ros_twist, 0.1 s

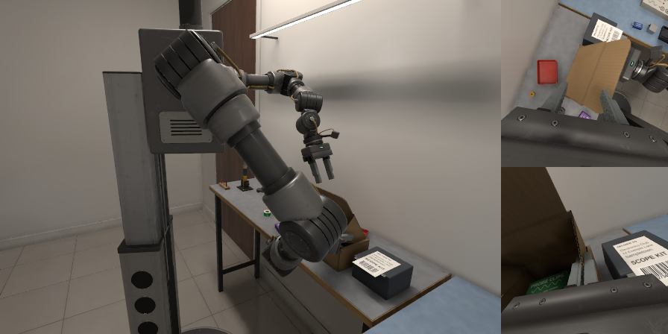R 521 -73 107, 93 31 -20, 31 -95 -6, 2. L 486 68 261, 24 -37 -90, -84 -54 0, 61. Base. Camera 129 -795 543, 10 96 -26, 99 -10 1

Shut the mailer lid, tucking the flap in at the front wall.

right_twist: {linear: {x: 0.000, y: 0.000, z: 0.000}, angular: {x: 0.00, y: 0.00, z: 0.00}}
right_gripper: {position: 0.000}
left_twist: {linear: {x: 0.058, y: -0.080, z: -0.011}, angular: {x: 0.04, y: 0.03, z: -0.43}}
left_gripper: {position: 0.069}
cmd_vel: {linear: {x: 0.000, y: 0.000}, angular: {z: 0.00}}
